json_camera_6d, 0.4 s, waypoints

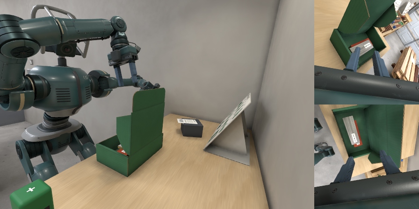R -116 -90 565, 19 98 8, 86 -13 -49, 60. L -67 20 752, -7 62 -78, -85 -44 -27, 30. Base. Camera 360, 6 -97 -22
{"right": {"position": [-0.116, -0.090, 0.565], "rotation": [0.466, -0.164, 0.869, 0.864, -0.126, -0.487], "gripper": 0.060}, "left": {"position": [-0.067, 0.020, 0.752], "rotation": [0.516, -0.651, -0.557, -0.854, -0.443, -0.274], "gripper": 0.030}, "base": [0.000, 0.000, 0.000]}

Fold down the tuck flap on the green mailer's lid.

{"right": {"position": [-0.116, -0.090, 0.565], "rotation": [0.466, -0.165, 0.869, 0.864, -0.126, -0.488], "gripper": 0.060}, "left": {"position": [-0.022, 0.016, 0.737], "rotation": [0.796, -0.604, -0.032, -0.556, -0.709, -0.434], "gripper": 0.030}, "base": [0.000, 0.000, 0.000]}
